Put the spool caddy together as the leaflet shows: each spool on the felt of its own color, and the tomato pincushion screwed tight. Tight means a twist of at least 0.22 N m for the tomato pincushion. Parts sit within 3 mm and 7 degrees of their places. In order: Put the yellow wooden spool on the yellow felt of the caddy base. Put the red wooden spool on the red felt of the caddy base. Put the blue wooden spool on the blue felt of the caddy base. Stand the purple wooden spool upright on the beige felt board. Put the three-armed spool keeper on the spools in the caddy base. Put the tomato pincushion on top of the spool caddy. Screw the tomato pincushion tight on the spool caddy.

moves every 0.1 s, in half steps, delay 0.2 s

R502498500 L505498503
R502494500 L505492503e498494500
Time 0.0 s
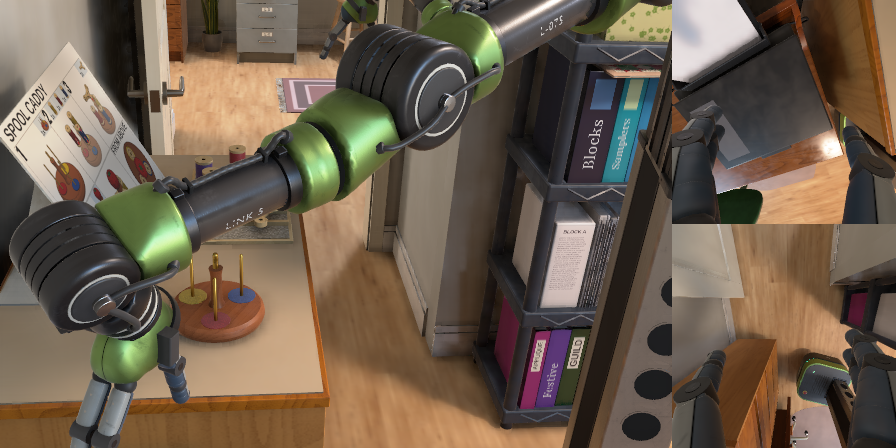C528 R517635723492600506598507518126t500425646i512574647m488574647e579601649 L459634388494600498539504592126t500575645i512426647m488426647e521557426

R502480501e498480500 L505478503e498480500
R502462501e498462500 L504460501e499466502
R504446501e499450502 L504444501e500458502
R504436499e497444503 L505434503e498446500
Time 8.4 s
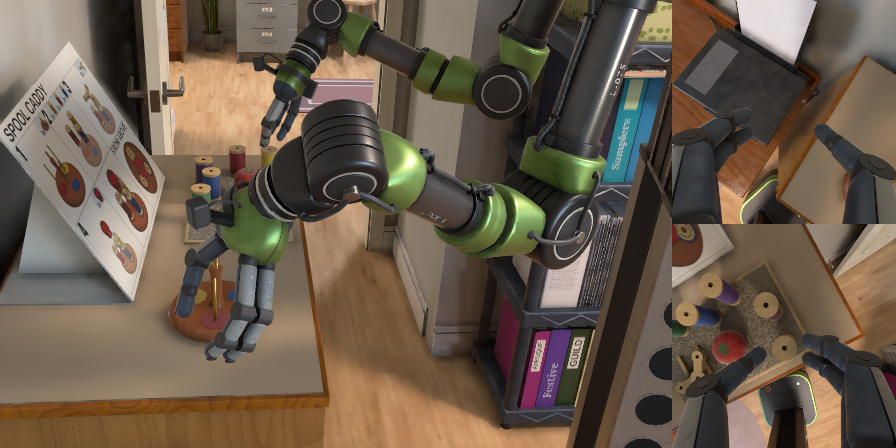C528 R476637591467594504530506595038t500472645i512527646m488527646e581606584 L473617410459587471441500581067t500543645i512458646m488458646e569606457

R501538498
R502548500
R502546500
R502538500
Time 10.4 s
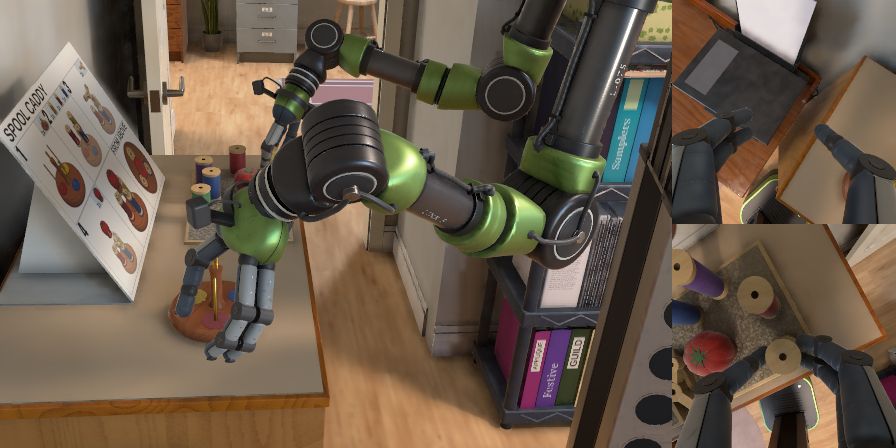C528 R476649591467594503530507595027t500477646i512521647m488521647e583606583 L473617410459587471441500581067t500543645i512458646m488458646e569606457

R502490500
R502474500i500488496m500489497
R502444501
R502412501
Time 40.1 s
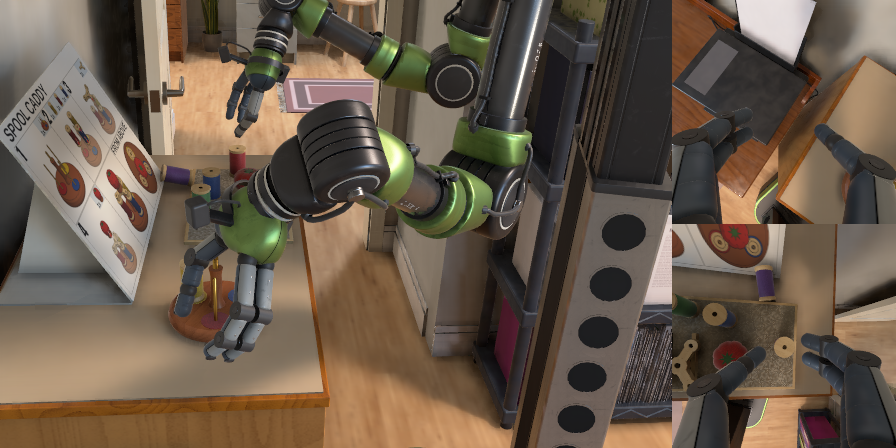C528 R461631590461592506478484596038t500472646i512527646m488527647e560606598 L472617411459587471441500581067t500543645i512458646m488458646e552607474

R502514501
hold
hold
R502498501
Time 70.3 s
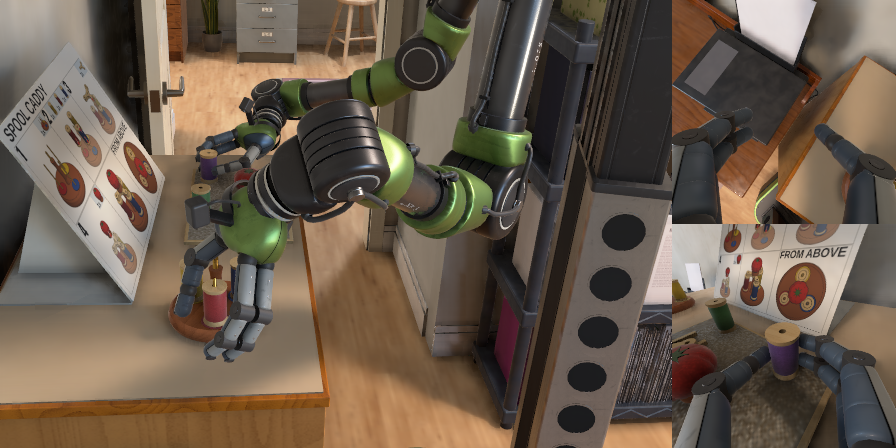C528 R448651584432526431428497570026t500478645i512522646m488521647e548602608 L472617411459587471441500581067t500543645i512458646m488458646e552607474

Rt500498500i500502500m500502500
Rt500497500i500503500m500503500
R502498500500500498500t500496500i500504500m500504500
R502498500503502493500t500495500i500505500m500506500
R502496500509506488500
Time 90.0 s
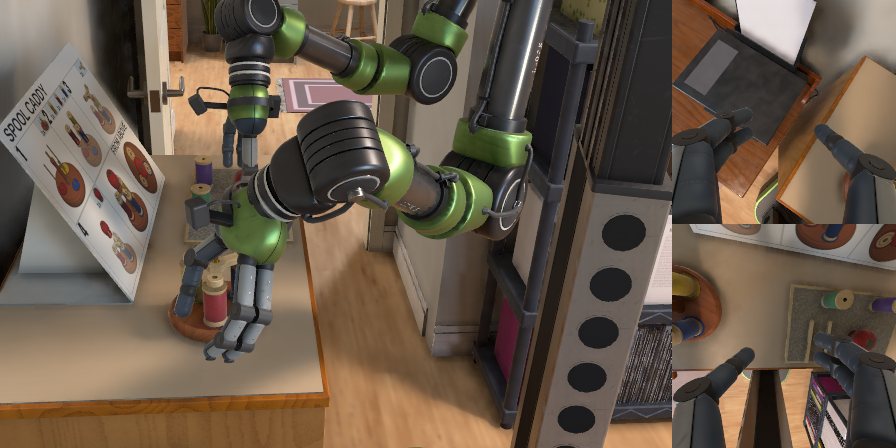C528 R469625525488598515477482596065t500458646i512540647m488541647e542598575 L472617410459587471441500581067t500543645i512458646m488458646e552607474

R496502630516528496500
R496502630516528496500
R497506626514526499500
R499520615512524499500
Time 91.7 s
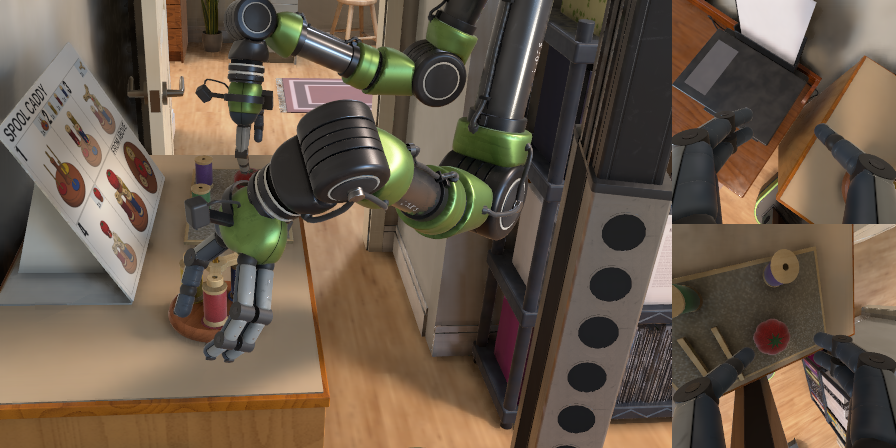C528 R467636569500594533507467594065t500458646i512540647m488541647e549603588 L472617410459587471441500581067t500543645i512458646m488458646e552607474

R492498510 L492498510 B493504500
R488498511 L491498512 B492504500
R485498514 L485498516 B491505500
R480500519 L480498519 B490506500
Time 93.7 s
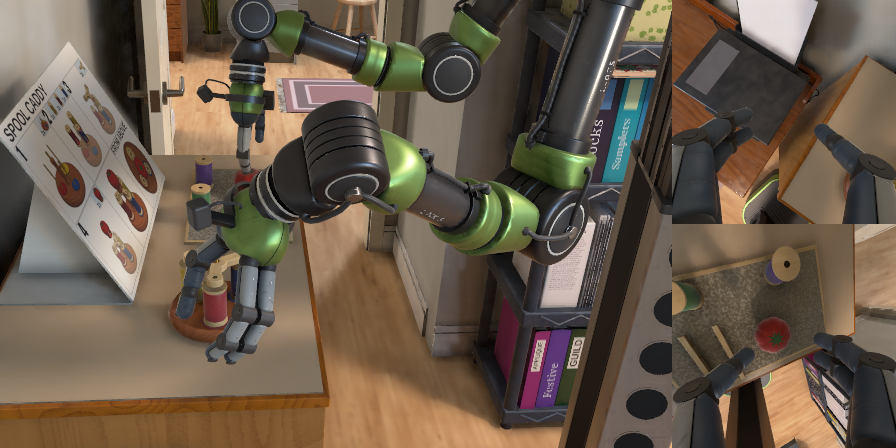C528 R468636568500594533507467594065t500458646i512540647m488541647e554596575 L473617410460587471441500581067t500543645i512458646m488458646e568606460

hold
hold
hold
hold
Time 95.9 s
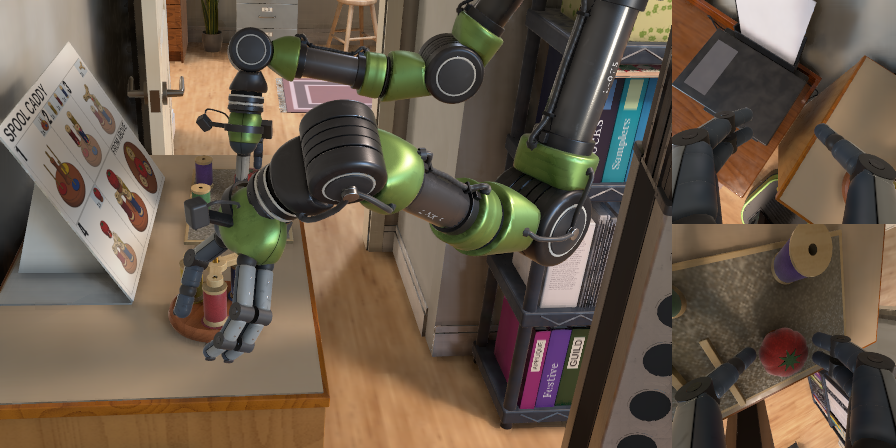C528 R467649569500594533507467594058t500462646i512537647m488537647e555596575 L472617410459587471441500581067t500543645i512458646m488458646e568606459

Rt500505500i500495500m500495500 L508482535499500502500
Rt500505500i500495500m500495500 L516472566495502505500
Rt500500499i500495500m500499500 L521464596492502508500
Rt500501500i500499500 L526466619489504513500
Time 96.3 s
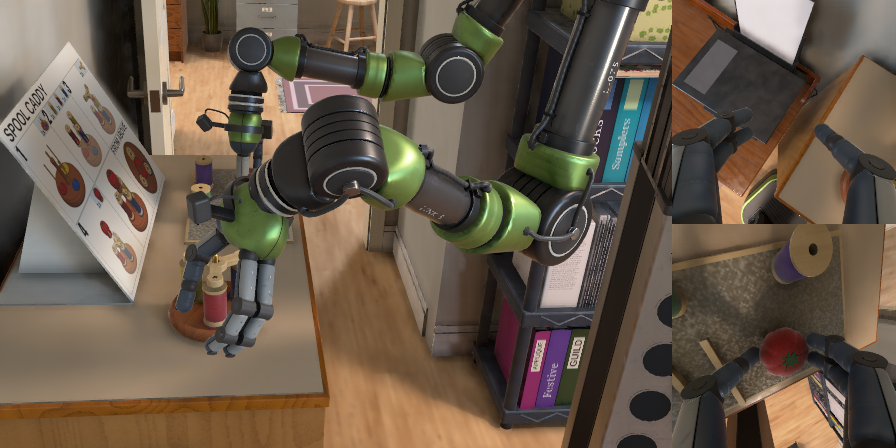C528 R467649569500594533507467594048t500467646i512532647m488533647e555596575 L473616414459586470441500581067t500543645i512458646m488458646e570607462

R503496503500500502500t500507499i500496499m500495499 L529478631485504516500
R504484501499500506500t500514497i500492498m500491498 L532494636482504521500
R504466501498500511500t500517495i500488497m500487497 L533506638481506523500
R504436501498500519500t500515496 L533520638477506524500
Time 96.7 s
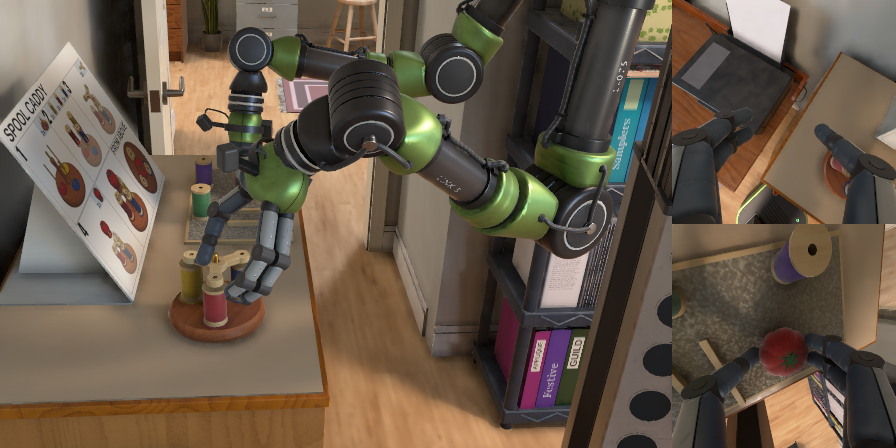C528 R467649569500594534507467594047t500467646i512531647m488532647e555596575 L476611431453582466443501582067t500543645i512458646m488458646e579608469

R506408499498500527500t500515496i500487497m500486497 L532530634475506526500
R506390490498496533500 L533542630476508528500
R507386476499490537500 L532554626474508529500
R507410443502472534500 L529566623474508529500
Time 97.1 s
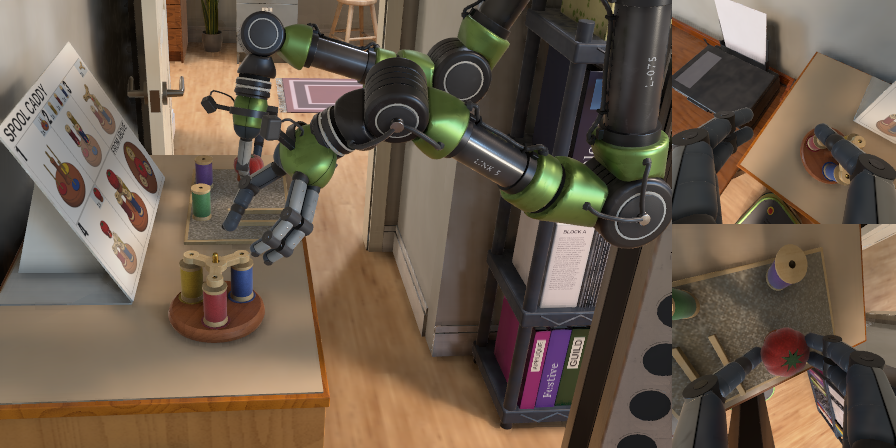C528 R467638569488594533511469594044t500470645i512530647m488532647e561600576 L481615457441568456444505583067t500543645i512458646m488458646e607605472

R506442410505452530500 L526574619474510529500
R504470386509438522500 L524578611474510529500
R502484376511432520500 L522578602476510528500
R503490372512432518500 L517566582483510523500
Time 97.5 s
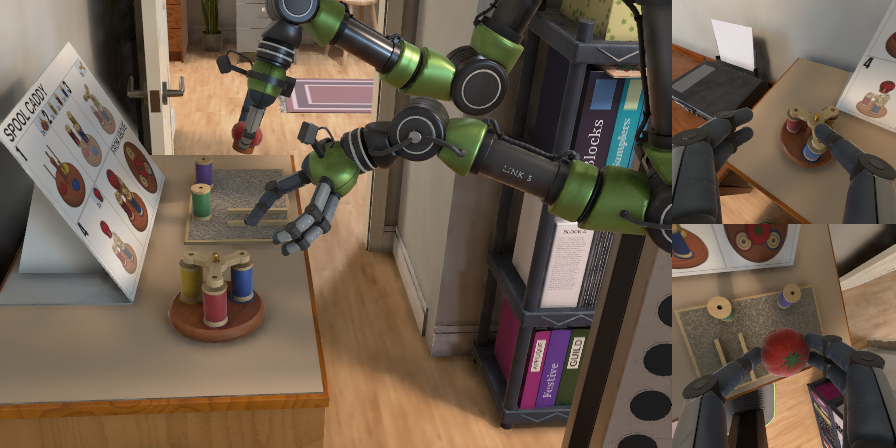C528 R468624561467590530503469595044t500470645i512530647m488532647e566601574 L485624475431552449446509583067t500543645i512458646m488458646e614603461

R505492372514432515500 L512548559488508517500
R505492372513432513500 L508526533
R505490372515432513500
R505490372516432508500 L505502505
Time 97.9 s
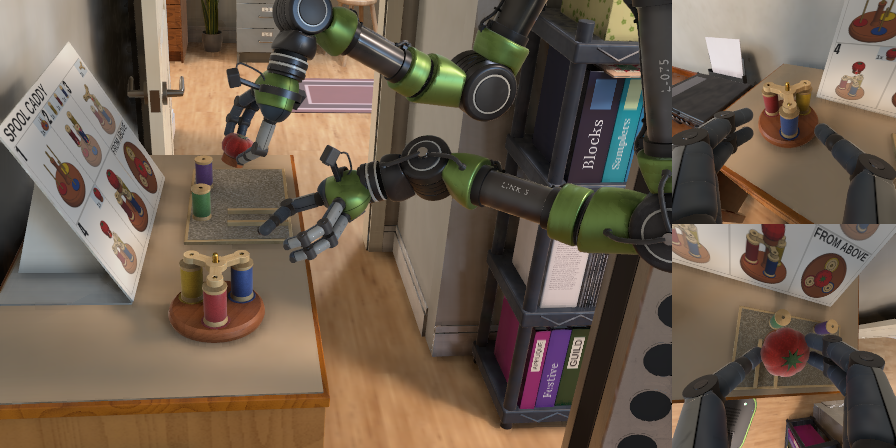C528 R467622536446582517466460585044t500470645i512530647m488532647e567601567 L488636490422535448449513585067t500543645i512458646m488458646e608603452

R503490372518432506500
R503490372519432502500
R501490372520432499500
R501490372522432497500
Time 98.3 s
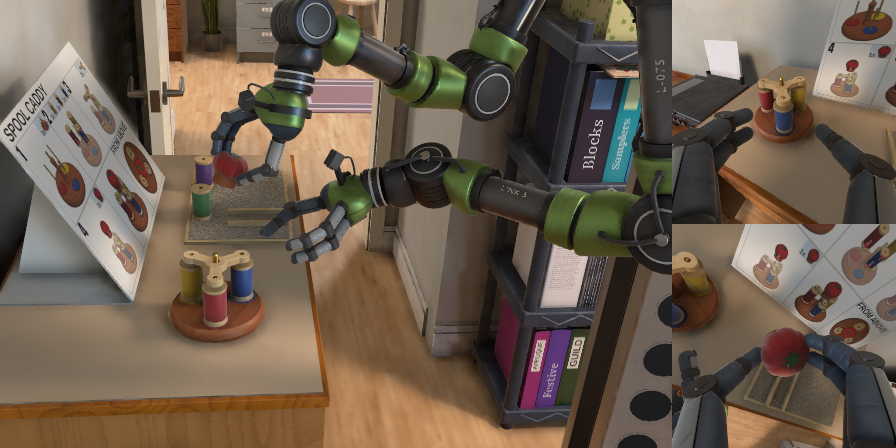C528 R467620513438578502438449560044t500470645i512530647m488532647e562597559 L488637491422534448449512585067t500543645i512458646m488458646e607603451

R501490374521432495500
R501492381521430493500
R502496395522434491500
R500504420526452478500 L502498501
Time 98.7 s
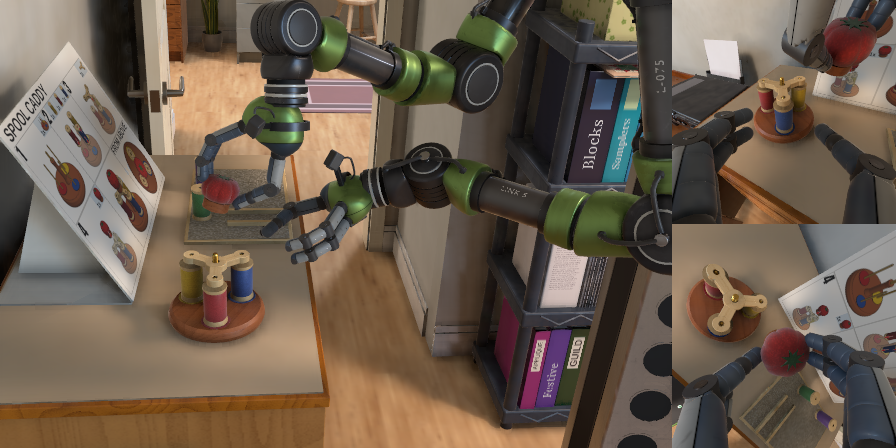C528 R467619491442580487420445524044t500470645i512530647m488532647e553588547 L488637491422534448449512585067t500543645i512458646m488458646e608603451

R500512447529476466500
R499512471529492464500
R502512489522498470500
R504512499
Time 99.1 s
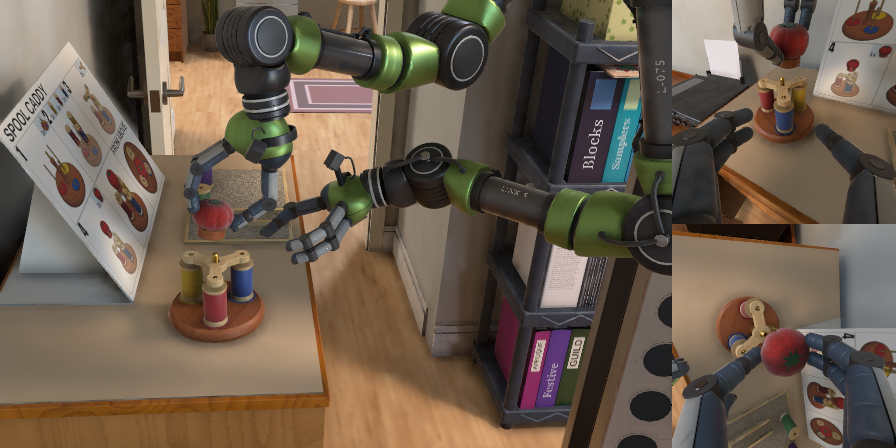C528 R466621477457589487410456494044t500470645i512530647m488532647e541571534 L488637491422534448449512585067t500543645i512458646m488458646e608603451

R505510503
R505506503501500498500
R505502503
hold
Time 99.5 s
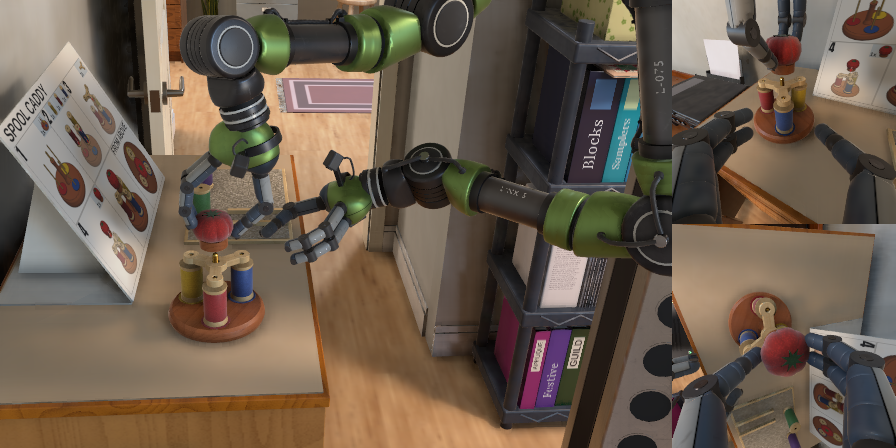C528 R466623476467594493406466490044t500470645i512530647m488532647e537564531 L488637491422534448449512585067t500543645i512458646m488458646e607603451

hold
hold
hold
R504500501499500504500 L492506494
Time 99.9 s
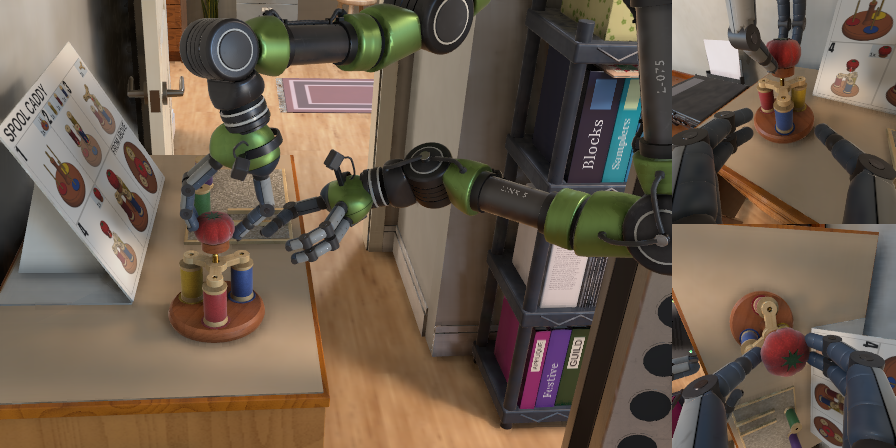C528 R467624476467594494406467490044t500470645i512530647m488532647e537563531 L488637491422534448449512585067t500543645i512458646m488458646e608603451

R506504499499500506500t500514497 L482516486
R506508499499500506500 L465530473
R506510499499500506500 L452540464
R504514501 L445548460
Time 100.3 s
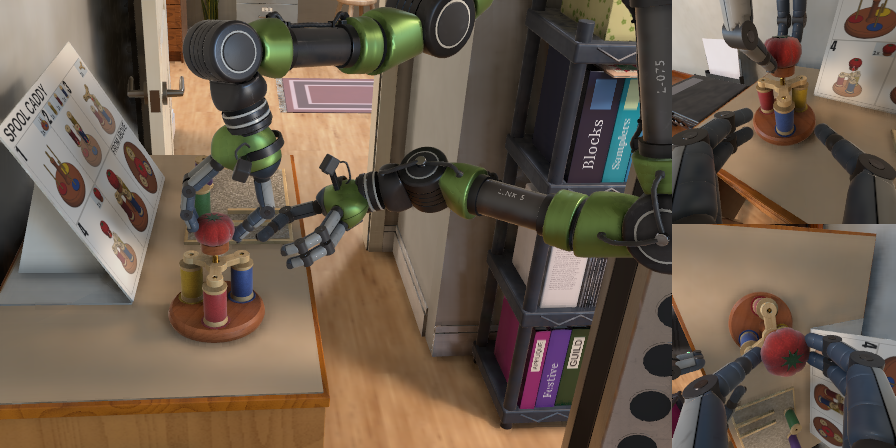C528 R467624476465593493407464490044t500470645i512530647m488532647e538565531 L485640489422534448449513585067t500543645i512458646m488458646e608604454

R502514501 L445548460
R502514501 L453540468
R502514501 L465532475
L481524488
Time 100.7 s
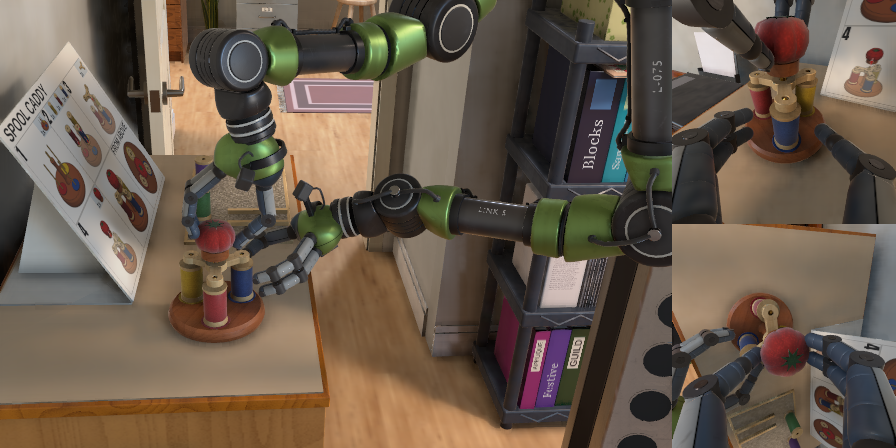C528 R467627475463593493408463490044t500470645i512530647m488532647e539566531 L476648482422534448449513585067t500543645i512458646m488458646e605605461

L493522496
L498520500
L500518500
L502520500
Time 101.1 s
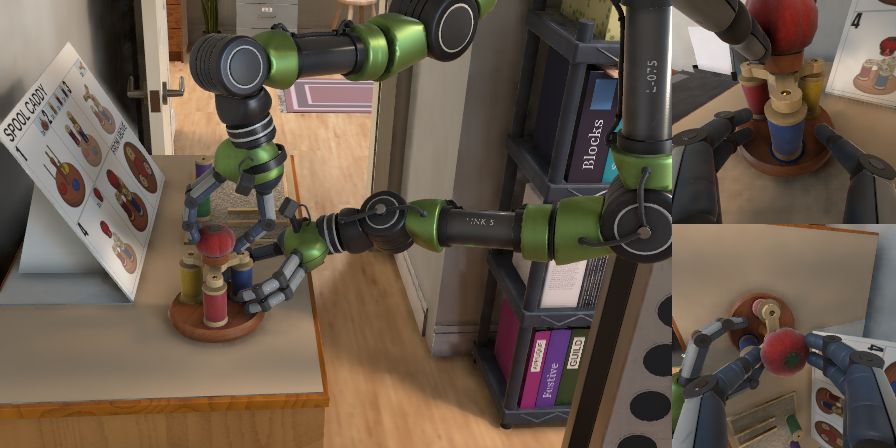C528 R467628475463593493408463490044t500470645i512530647m488532647e539566531 L473652480421534448449512585067t500542645i512458646m488458646e603606463

L504524499
hold
L503524497t500503500
Lt500504501
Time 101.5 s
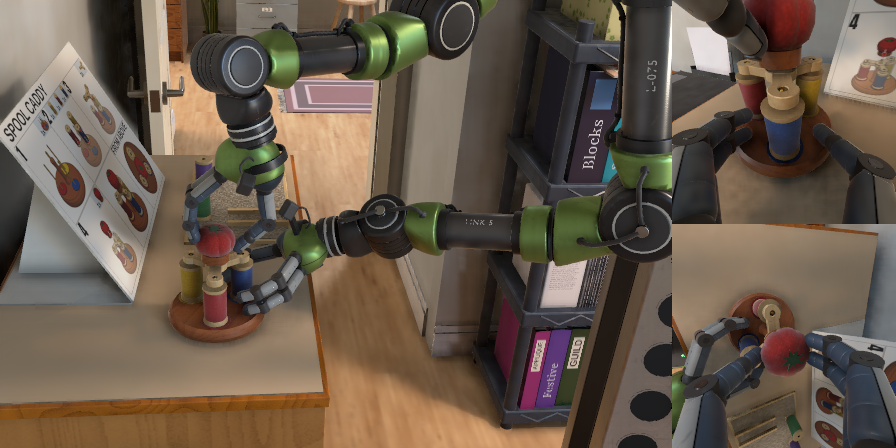C528 R467628475463593493408462490044t500470645i512530647m488532647e539565531 L472652480421532449449512585066t500541645i512458646m488457646e602606464

Lt500505501m500502501
Lt500506501m500503501
Lt500507501
R500500502500508498500 Lt500507501
R502498500500524498500 Lt500508500
R500498498497550497500 Lm500503500
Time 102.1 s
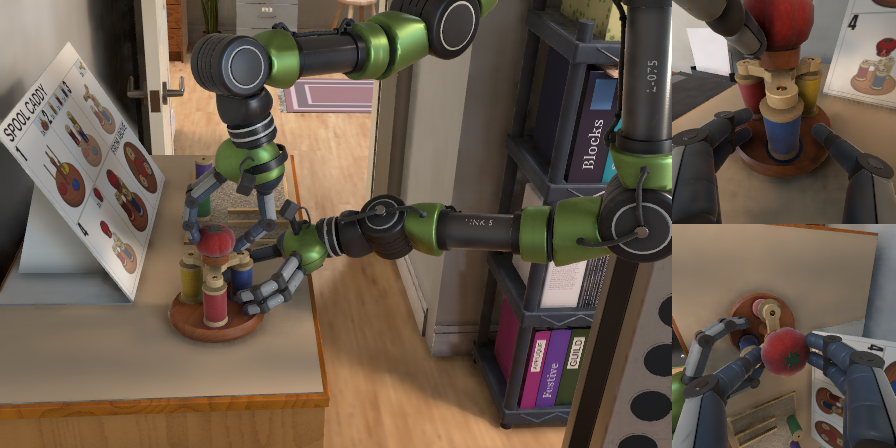C528 R467628476463593493408462491044t500470645i512531647m488532647e539565531 L472652481420532449449512585065t500540645i512458646m488457647e602606464

R499498496495584495500 Lt500508500
R499498496490608492500 Lt500509500m500503500
R499498496490622492500 Lt500509501
R497498497488626493500 L503524497m500503501
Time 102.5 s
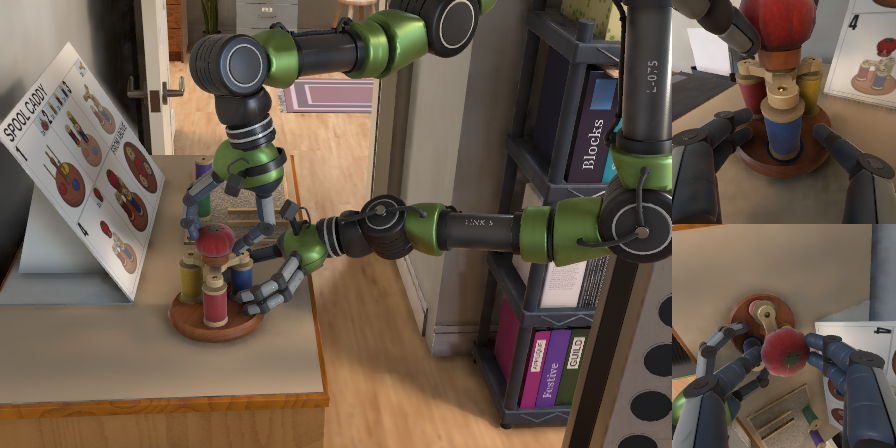C528 R467628475464593504409464522044t500470645i512530647m488532647e538564530 L472652480420532448449512585066t500541645i512458646m488457646e602606464

R498498499488628493500 Lt500509501
R498498499488628493500 Lt500510500m500503501
R498500499488628493500
R498500499488628493500
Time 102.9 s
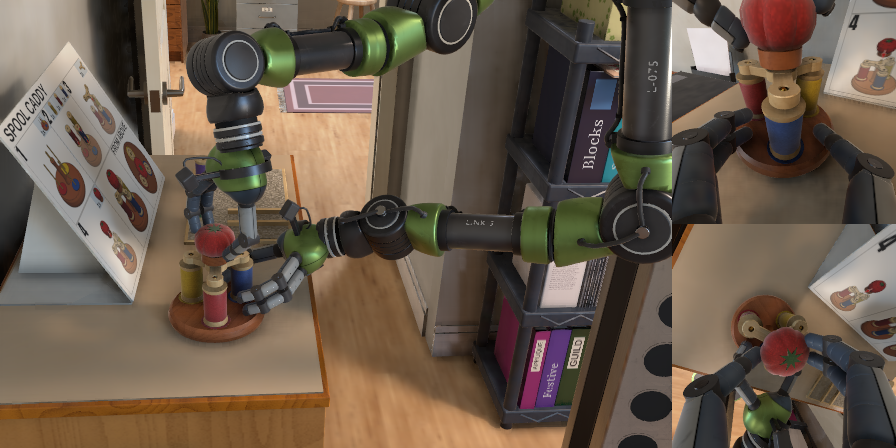C528 R466628475476595521447469579044t500469645i512530646m488531646e537563530 L473652480420532449449512585066t500541646i512458646m488458647e602606464

R498500500488628495500 Lt500511500
R498500500488630495500
R498500500488630495500m500489499
R498500499489606496500
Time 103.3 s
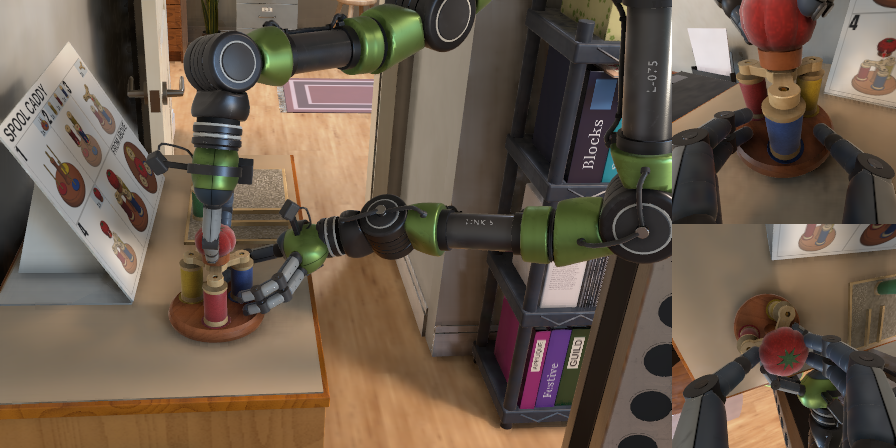C528 R466628475498596527516474595045t500467646i512528646m488530646e537562530 L473652480421532448449512585066t500542646i512458646m488458647e602606464

R500500498491564498500 Lt500512500
R501500498494528501500i500491498m500491498
hold
Lt500513500m500503500
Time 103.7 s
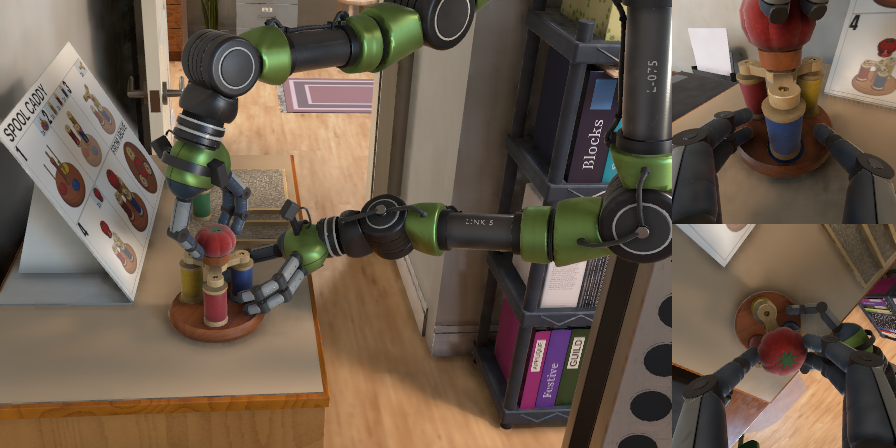C528 R466627476514597520563476574045t500467646i512528645m488529646e537562530 L473652480421532448449512585066t500542646i512458646m488458647e602606464

hold
Rt500514497i500494499m500494499
Rt500505499i500498500m500498500 Lt500513499
Rt500499500i500501500m500501500 Lt500513499
R503502495498494500500t500498500i500502500m500502500
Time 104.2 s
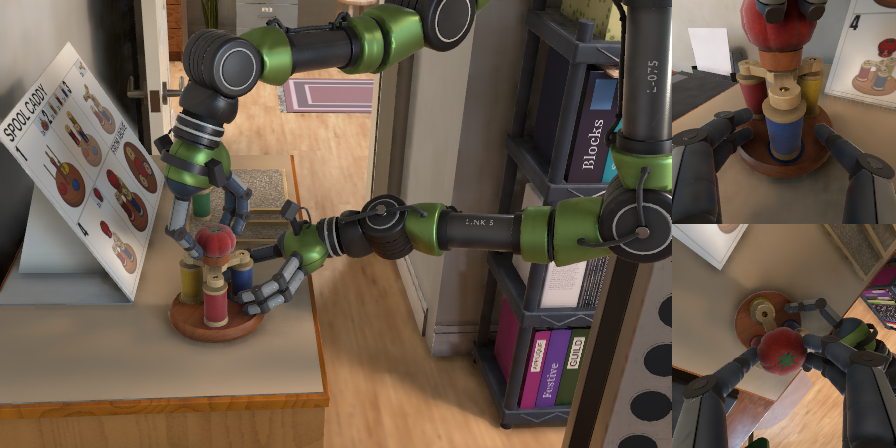C528 R466628476514597519565476573045t500466646i512528645m488529645e537562530 L473652480421532448449511585067t500543646i512458646m488458646e602606464

R503502497498482500500t500497500i500503500m500503500
R503502497502444501500t500497500i500503500m500504500
R504502499505404503500m500503500
R502502500505376505500i500502500 Lt500510500m500501501
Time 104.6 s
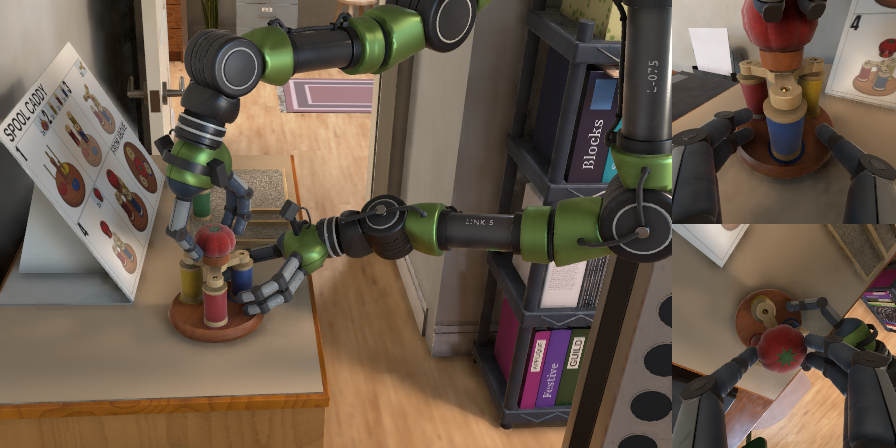C528 R466627475512597520560477577051t500463646i512531645m488531645e537563530 L473652480421532448449511585069t500544645i512458646m488459646e602606464

R502500500505364505500i500502500
R502500501505360505500
R502500501507360504500t500501500 Lt500509500
R503502503507360504500t500501499i500502501m500502501 Lm500500501
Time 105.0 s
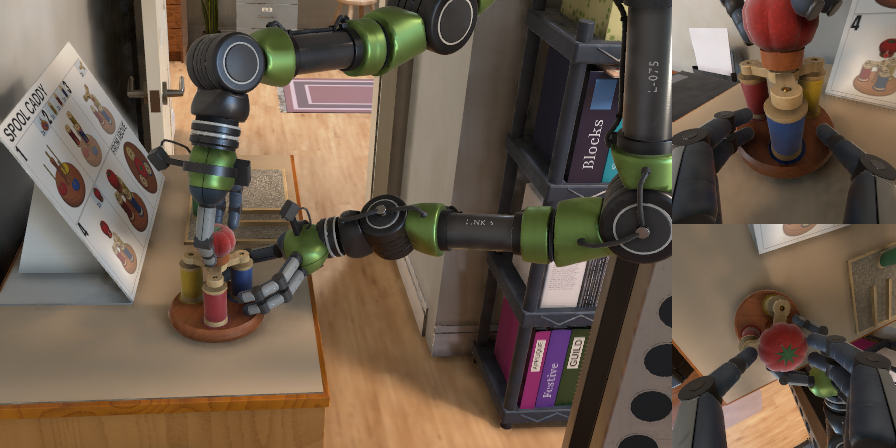C528 R467628475493596526496474596055t500461646i512533645m488534645e538564531 L473652480421532448449511585069t500545645i512458646m488459646e602606464

R503502503507360504500
R501502506507360504500 Lt500509500
R501502506507360504500
R500502508509360504500 Lm500500501
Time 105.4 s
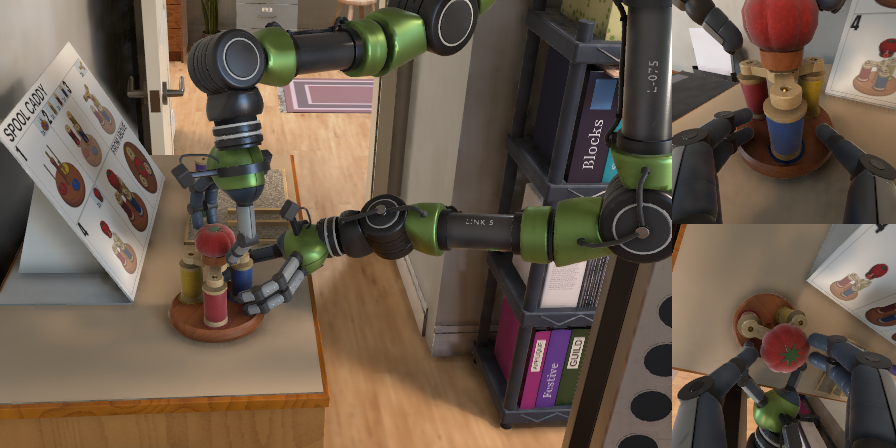C528 R467628475471595515427468561056t500463646i512535646m488535646e538564531 L473652480421532448449511585068t500544645i512458646m488459647e602606464

R499502506509360504500 Lt500508500
R497500507509360504500
R497500507509360504500 Lm500500501
R497500507509360504500
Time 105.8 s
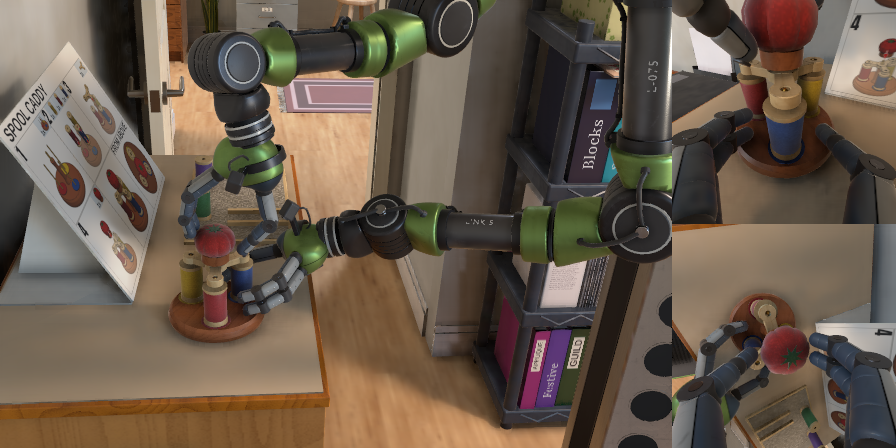C528 R467628476465593491408464486056t500463645i512536646m488536646e538564531 L473652480421532448449511585068t500544646i512458646m488459647e602606464

R495502505509360504500 Lm500500501
R495502503510360506500
R495500503510360506500 Lt500508500m500499500
R495500503510360506500
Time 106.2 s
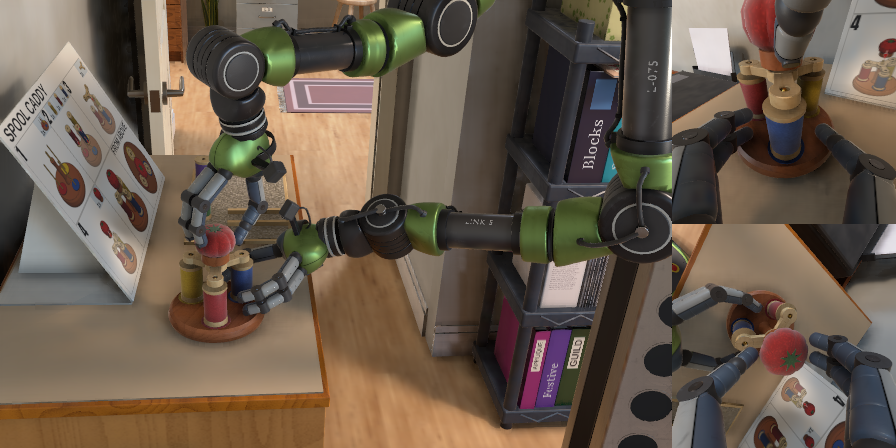C528 R467628476478593471450464421056t500463645i512536646m488536646e537564531 L473652480421532448449511585068t500544646i512458646m488458647e602606464

R492500502510360506500
R492500502510360506500 Lt500508500
R492500500510360508500
R493500497508360508500
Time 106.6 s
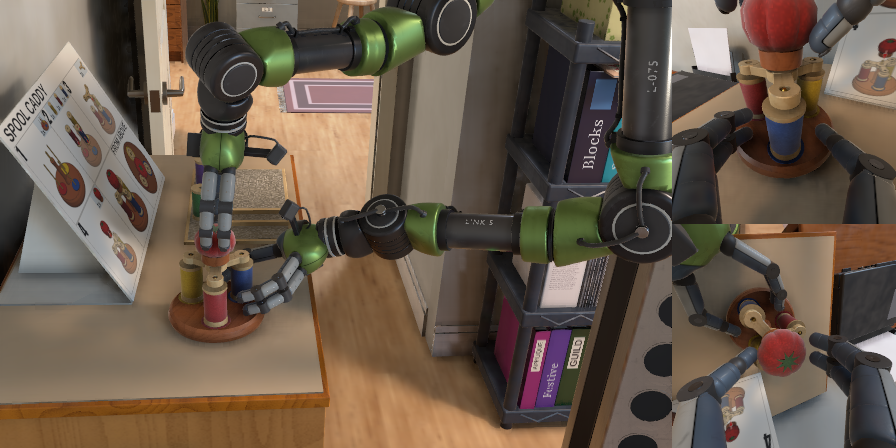C528 R466628476503594467526468409056t500462645i512536646m488536646e537563531 L473652480421532448449511585068t500543646i512458646m488458646e602606464

R495500497508360508500t500501500
R495500495508360506500 Lm500500501
R495500495508362506500
R497500495508362506500
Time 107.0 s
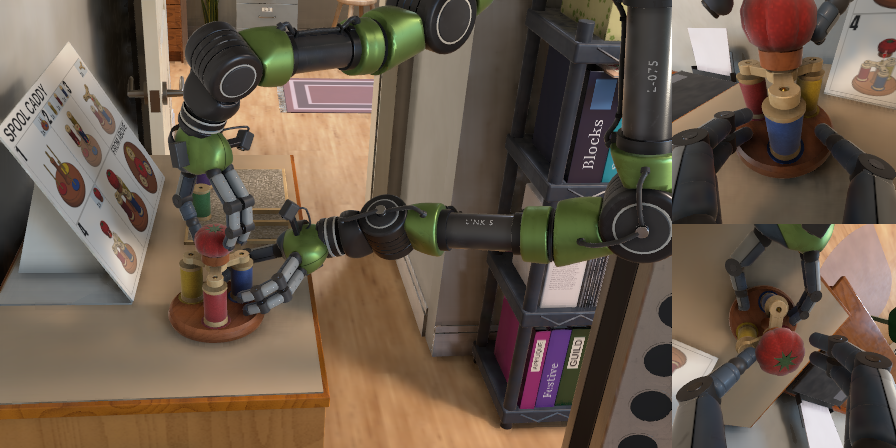C528 R466627476519596480582473449057t500462645i512536646m488536646e537563531 L473652480421532448449511585068t500543646i512458646m488458646e602606464

R499502494506368507500t500502500
R497502497503406505500
R498500499501450504500t500503500
hold
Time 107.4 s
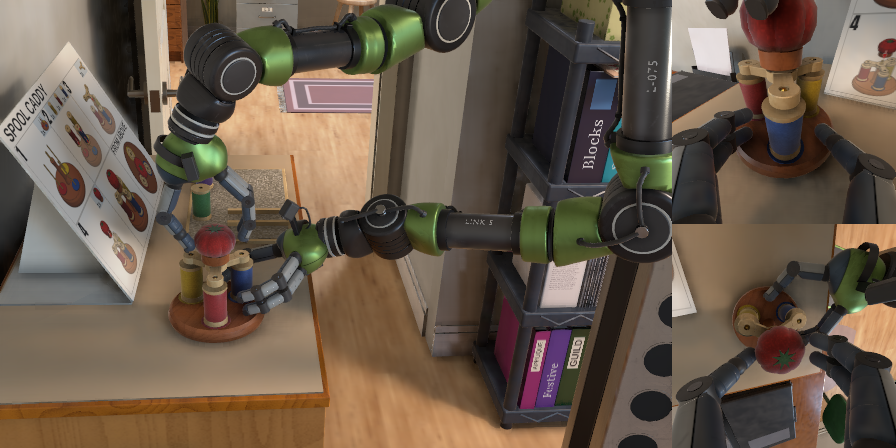C528 R466627475524597503594476524057t500462646i512536646m488536646e537563530 L473652480421532448449511585068t500543646i512458646m488458647e602606464

Rt500501500
hold
hold
hold
